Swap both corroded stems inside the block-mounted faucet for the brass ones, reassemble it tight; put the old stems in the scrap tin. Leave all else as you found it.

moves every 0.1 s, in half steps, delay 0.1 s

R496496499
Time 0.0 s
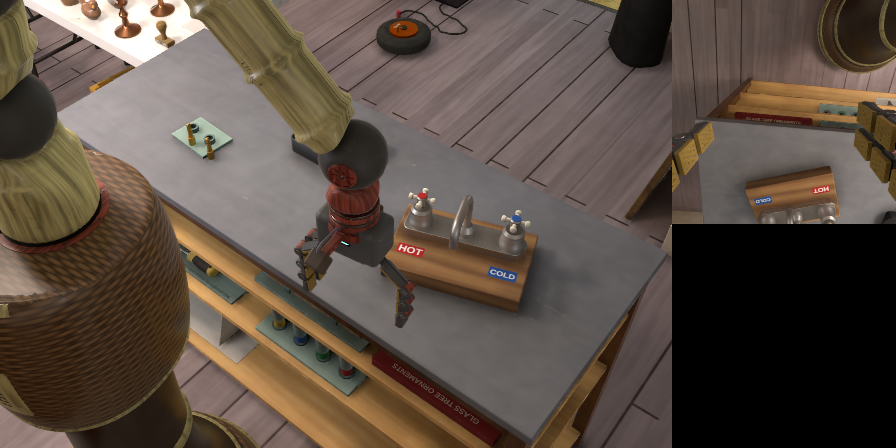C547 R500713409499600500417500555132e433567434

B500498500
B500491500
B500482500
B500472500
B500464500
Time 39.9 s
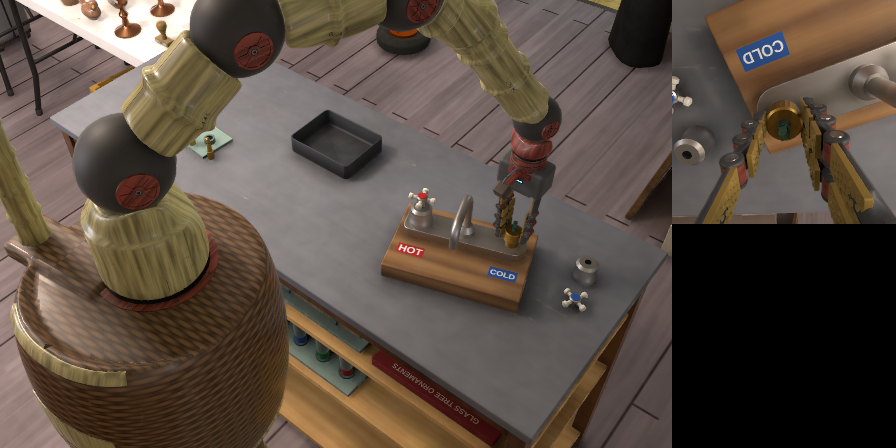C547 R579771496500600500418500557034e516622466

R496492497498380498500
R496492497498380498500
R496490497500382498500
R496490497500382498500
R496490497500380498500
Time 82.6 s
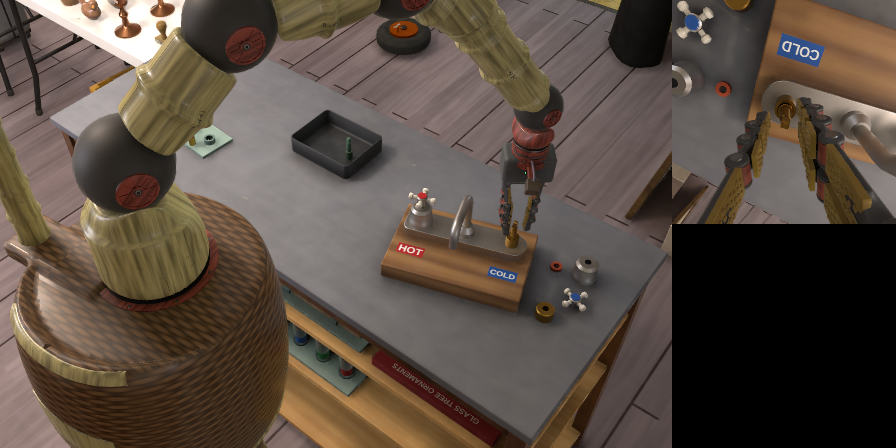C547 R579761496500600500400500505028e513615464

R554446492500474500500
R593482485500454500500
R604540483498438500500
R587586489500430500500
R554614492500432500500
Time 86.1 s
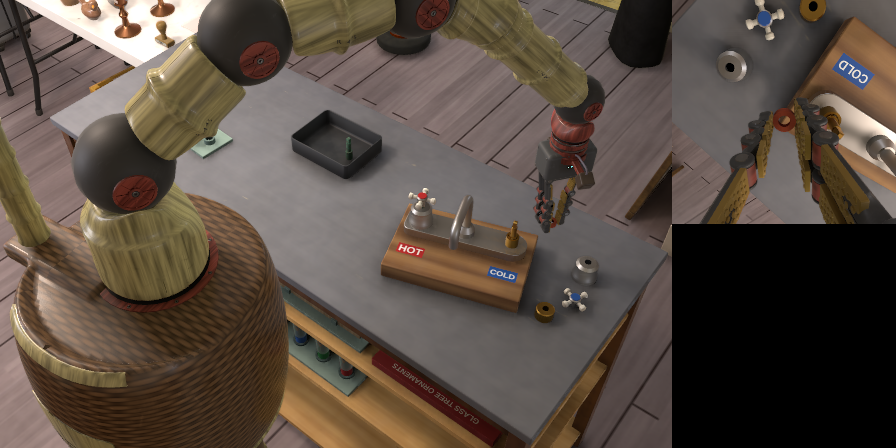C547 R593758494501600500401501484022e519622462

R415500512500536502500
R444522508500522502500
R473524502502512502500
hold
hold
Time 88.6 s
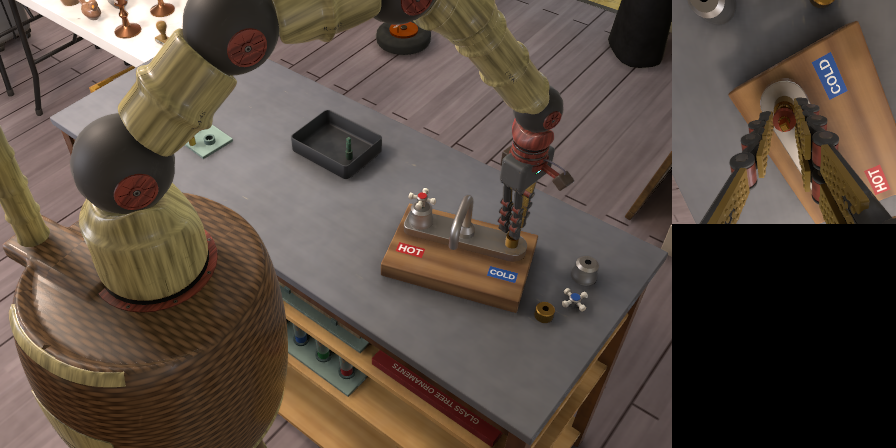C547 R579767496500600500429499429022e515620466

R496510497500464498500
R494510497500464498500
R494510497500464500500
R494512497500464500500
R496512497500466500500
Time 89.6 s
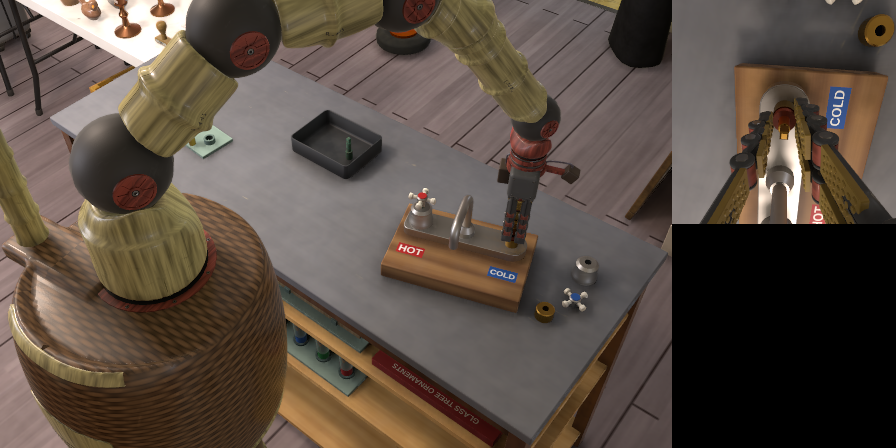C547 R579771496500600500472500404022e516622466

R496504499
R496502499500500500516
R496500499
R498498500
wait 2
R496494499500500500500
hold
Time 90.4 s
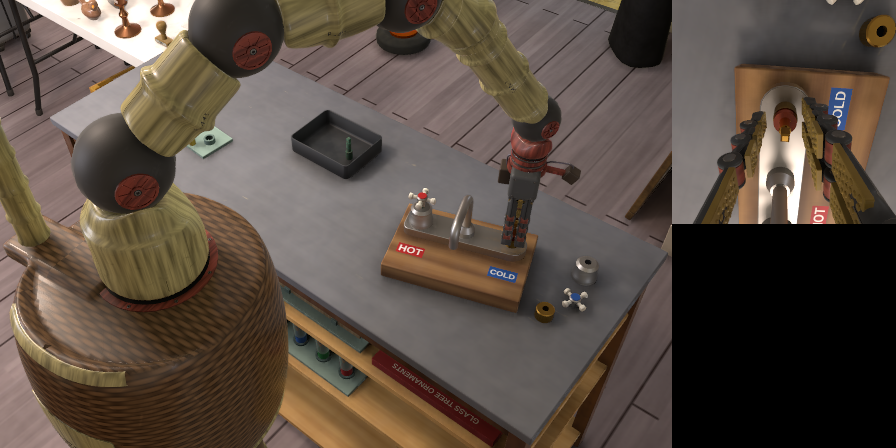C547 R579771496500600500472500404038e516622466

hold
hold
R496476499
R496456499
R498434500
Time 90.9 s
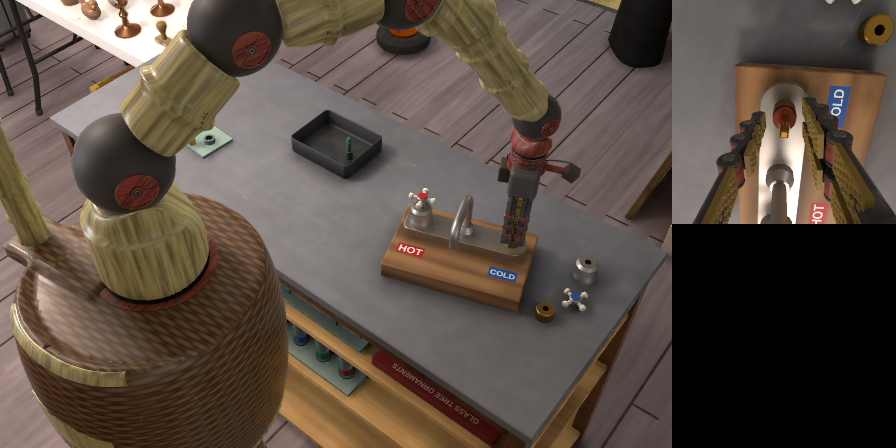C547 R579769497500600500472500404038e515621466

R497432492500500500512
R509440469
R520462436
R530494407500502502500
R534524394
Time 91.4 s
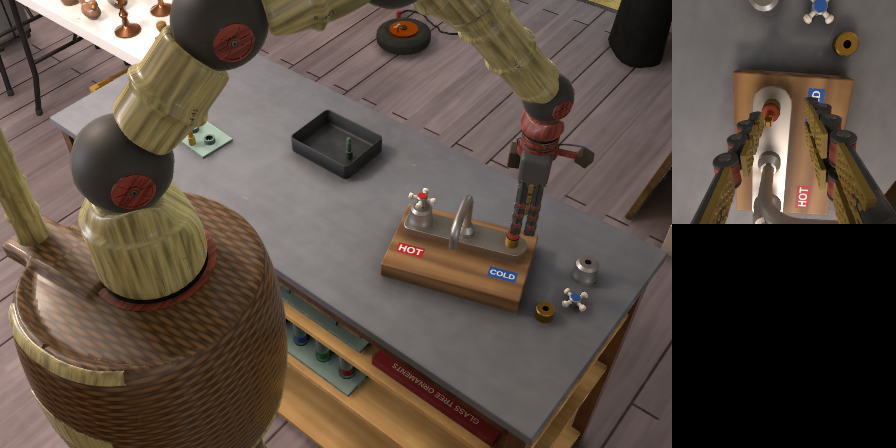C547 R583756486500600501472501404049e514611458

R534552396
R530568405498502500500
R523580427498502498500
R516586446
R506574471
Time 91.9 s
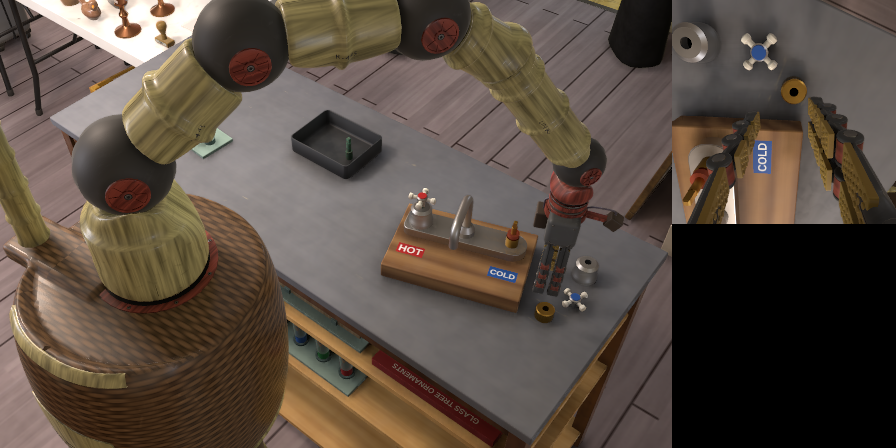C547 R590774464499600500471500404050e523625447

R502552486
R498524498
hold
hold
hold
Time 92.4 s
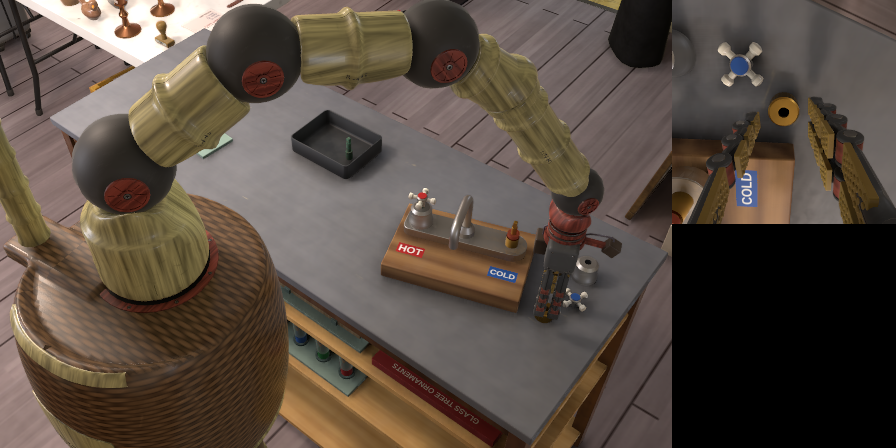C547 R590782462500600500471500404050e525631446

hold
R498518500
R498536500
R496544499
R500530500500500498476
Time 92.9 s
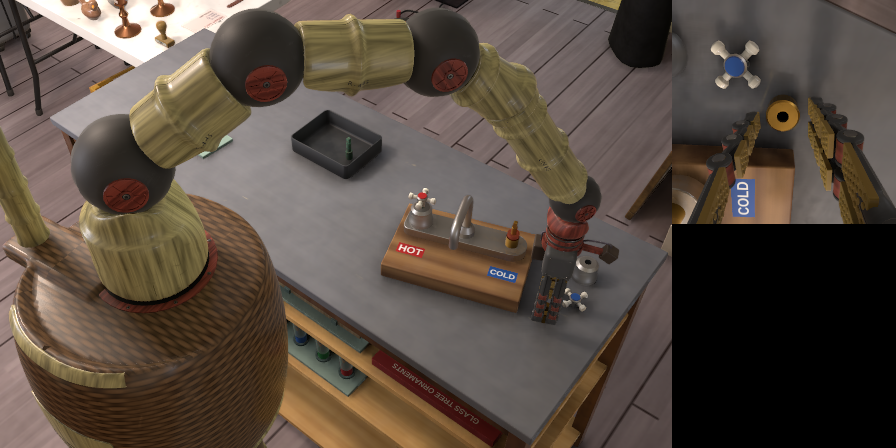C547 R590788462500600500471500404050e526636447

R498514500
R496504499
hold
hold
hold
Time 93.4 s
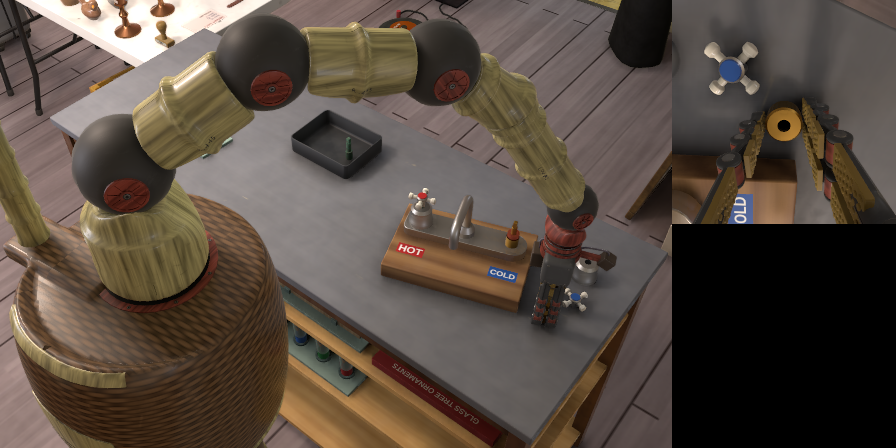C547 R590791462500600500471500404035e527638447

hold
R496476499500498500500
R495452503500492500500
R494416513500482500500
R486396524500474502500
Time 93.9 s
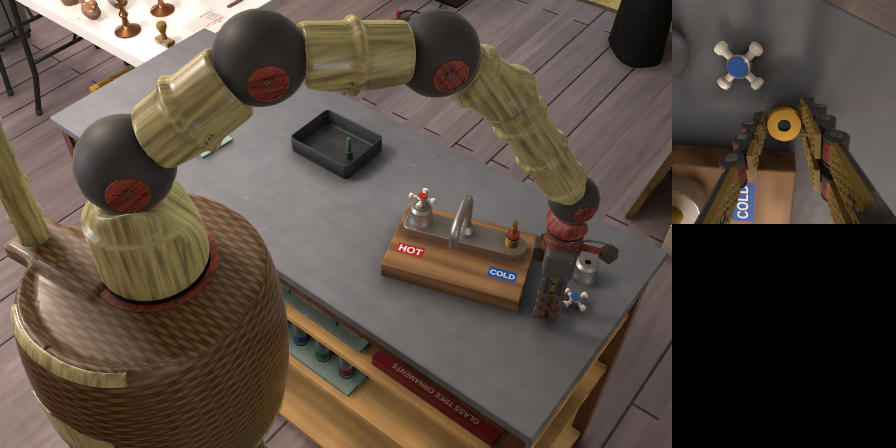C547 R590783463500600500476500403034e525631447

R482384542500466500500
R475390559500460500500
R468406580500458502500
R464422594500458502500
R460448603500462502500
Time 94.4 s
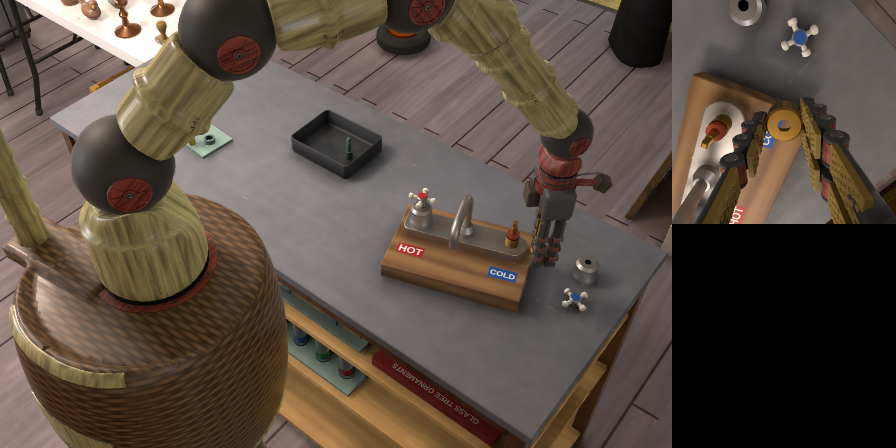C547 R584759480500600500509500400034e516612455

R461468599500468500500
R469498574500478502500
R481512544502488500500
R491514517
hold
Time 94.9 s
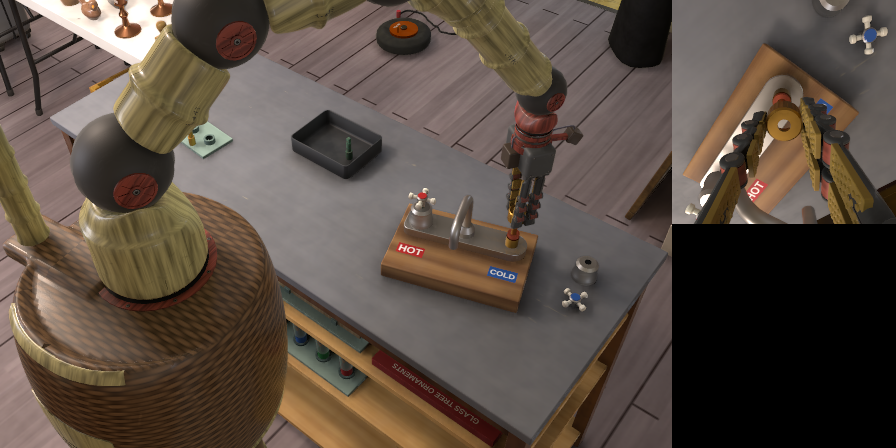C547 R579758496500600500526500404034e512612464

hold
hold
hold
hold
R498510502
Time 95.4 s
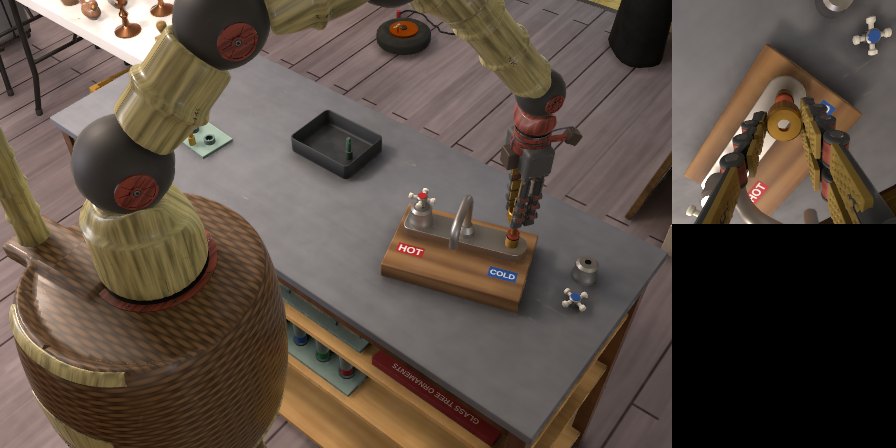C547 R579758496500600500526500403034e512612464

R498524500
R496534499
R498530500
R496524499
R498518500
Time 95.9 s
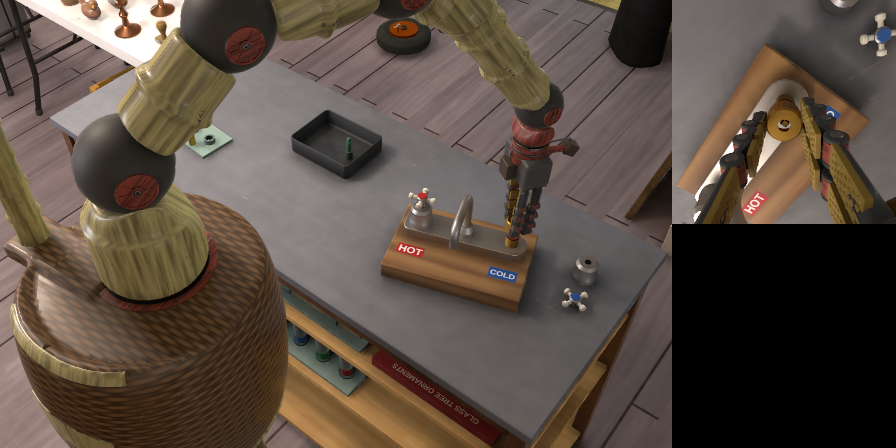C547 R579765497500600500526500403034e514618465

R496516497
R496516497
R496512499
R496510499
R496508499
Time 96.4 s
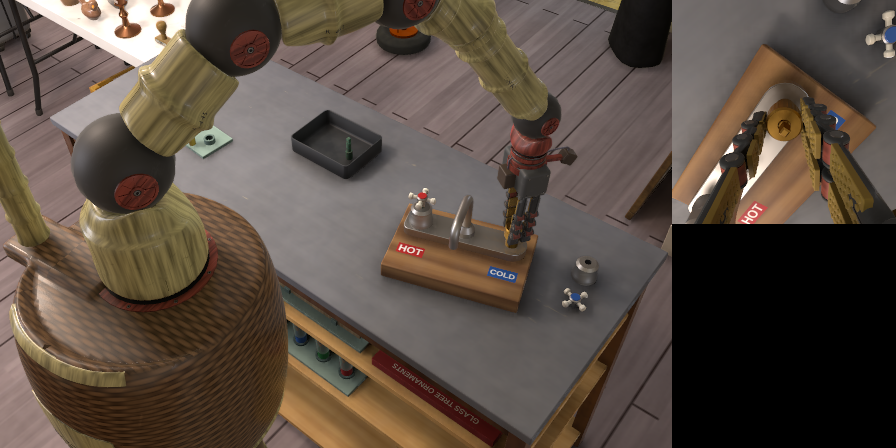C547 R579770496500600500526500403034e515621466

R496506497
R496504499
R496500499
hold
hold
R496500499500526500500
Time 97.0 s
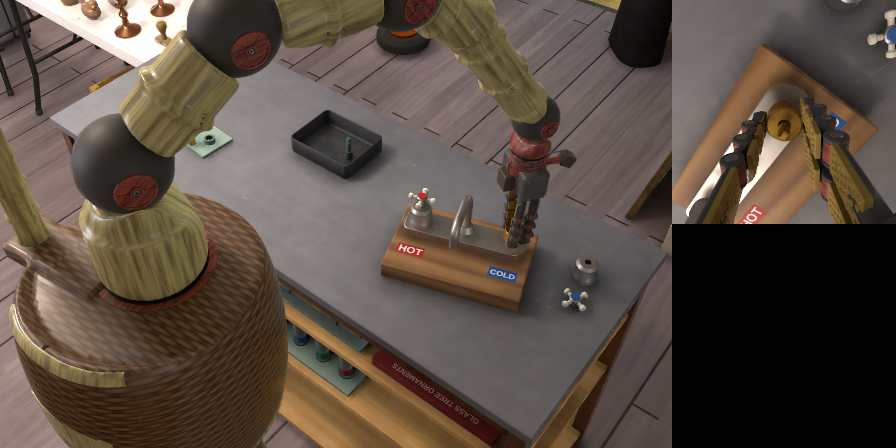C547 R579771496500600500526500403034e516622466

R496500499500558500500
R496500499500588500500
R496500499500608500500
R496500499500618500500
R496500499502620500500
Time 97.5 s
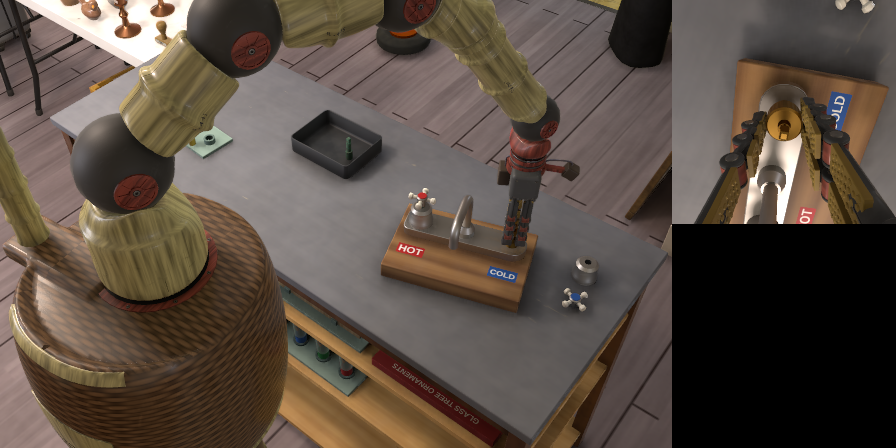C547 R579771496500600500472500404034e516622466

R496500499502620500500
R496500499502620500500
R496500499502620500500
R496500499502620500500
R494500499502620500500
